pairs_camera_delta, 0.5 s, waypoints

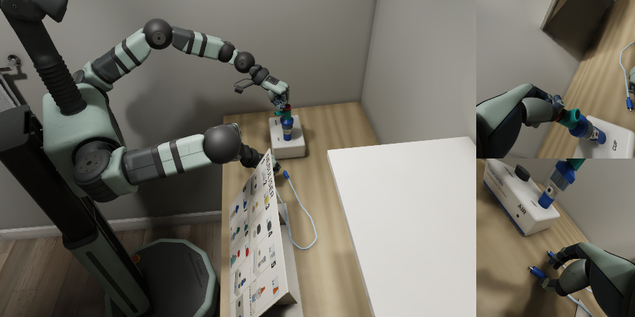R 103 48 1231, 14 61 78, 97 -26 3, 27, tips 13 20 105, 20 59 105, 5 60 105, -8 34 55. L 154 -174 1198, 35 75 56, -80 -6 59, 0, tips 29 -55 86, 17 -35 53, 5 -34 54, -8 -32 50. Base. Camera 1755, -12 -70 -70

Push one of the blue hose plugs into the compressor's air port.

R: position x=+3 y=+17 z=+22 rotation rx=+0.2 ry=-0.2 rz=-0.8 grip=+1 thumb thumb_x=+0 thumb_y=+0 thumb_z=+0 index index_x=+0 index_y=+0 index_z=+0 middle middle_x=+0 middle_y=+0 middle_z=+0 ring ring_x=+0 ring_y=+0 ring_z=-1 | L: position x=+0 y=+0 z=+0 thumb thumb_x=+0 thumb_y=+0 thumb_z=+0 index index_x=+0 index_y=+0 index_z=+0 middle middle_x=+0 middle_y=+1 middle_z=+0 ring ring_x=+0 ring_y=+0 ring_z=+0 | base forward=+0 left=+0 turn_left=+0.0
